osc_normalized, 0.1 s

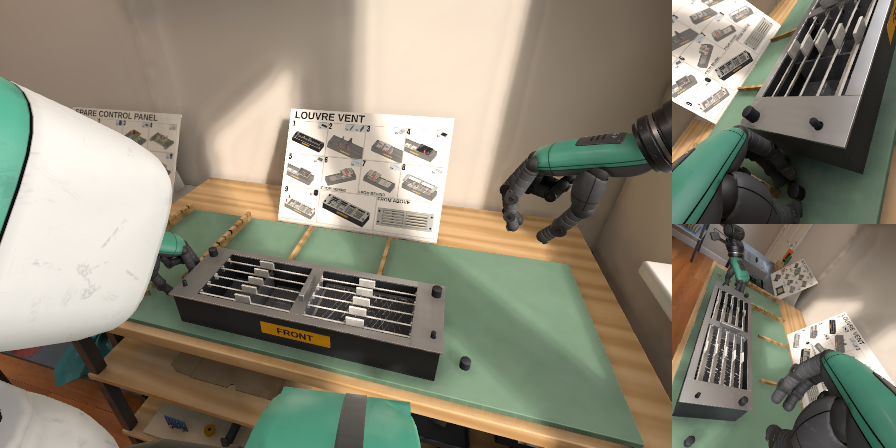R 428 -402 263, 11 15 -98, 53 83 19, 20, tips 14 29 125, 24 64 125, 6 64 125, -9 40 66, -21 39 59. L 505 168 38, 3 -3 -100, -66 75 -4, 20, tips 15 -29 125, 24 -64 126, 7 -65 126, -10 -40 66, -21 -39 59. Base. Camera 24 -216 499, 84 12 -52, 14 -99 -1

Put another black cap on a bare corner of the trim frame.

[0.000, 0.000, 0.000, 0.000, 0.000, 0.000, 0.58, 0.000, 0.000, 0.000, 0.000, 0.000, 0.000, 0.000, 0.000, 0.000, 0.000, 0.000, 0.000, 0.000, 0.000, 0.000, -0.002, 0.002, -0.013, 0.000, 0.000, 0.000, 0.57, 0.000, 0.000, 0.000, 0.000, 0.000, 0.000, 0.000, 0.000, 0.000, 0.000, 0.000, 0.000, 0.000, 0.000, 0.000, 0.000, 0.000, 0.000]
